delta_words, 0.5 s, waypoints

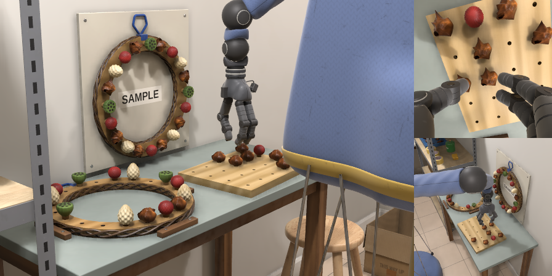R 88 437 1738, 1 100 -3, 57 -3 -82, 45, tips 0 -34 177, 15 33 178, -15 33 178. Base. Camera 546, 0 25 97, 100 0 0

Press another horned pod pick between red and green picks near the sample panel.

R right 40 down 8 away 28 ccw 8 close 1t500500500i500500500m500500500 B500500500
